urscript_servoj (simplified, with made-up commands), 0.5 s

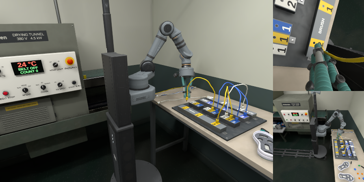R joints -37 62 21 129 -49 46 22, 381 -120 969, -21 -33 -92, -42 -82 39, 17. Torso joints 792. Base. Camera -355 -874 1385, 39 86 -34, 90 -43 -5
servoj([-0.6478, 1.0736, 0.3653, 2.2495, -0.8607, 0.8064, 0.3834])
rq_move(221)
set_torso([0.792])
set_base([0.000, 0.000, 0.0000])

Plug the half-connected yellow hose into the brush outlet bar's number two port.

servoj([-0.7099, 1.1282, 0.4512, 2.2637, -1.0123, 0.7441, 0.6198])
rq_move(255)
set_base([0.000, 0.000, -0.0001])
